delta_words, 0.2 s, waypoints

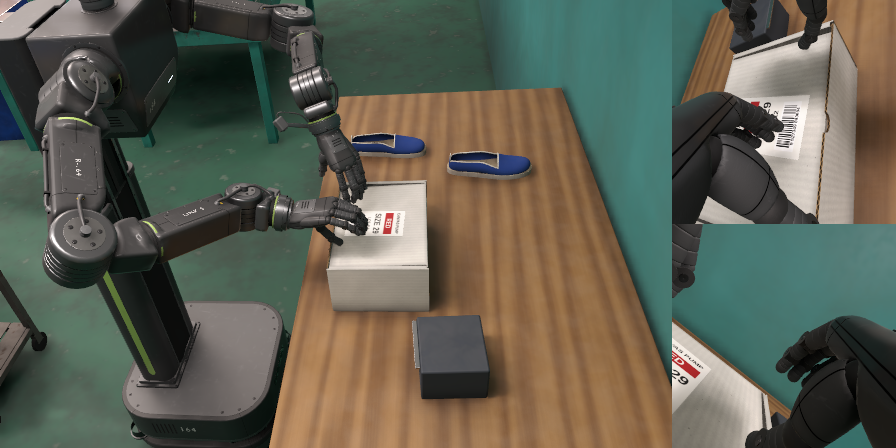R -47 729 852, 65 76 -7, 76 -65 -8, 51, tips 13 5 104, 17 68 106, 3 69 105, -11 69 102, -23 71 92. L -75 732 998, -8 99 13, -56 -15 82, 81, tips 13 11 103, 17 -89 104, 4 -88 106, -11 -90 102, -24 -88 86. Base. Camera 895, -7 64 77, 99 10 0

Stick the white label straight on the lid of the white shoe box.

R left 13 up 29 near 47 tipleft 2 close 5t500505500i500501500m500499500r500500500l500500500 L right 12 up 29 away 53 tipaway 0t499500500i500500500m499499500r500500500l500499499 B500500500
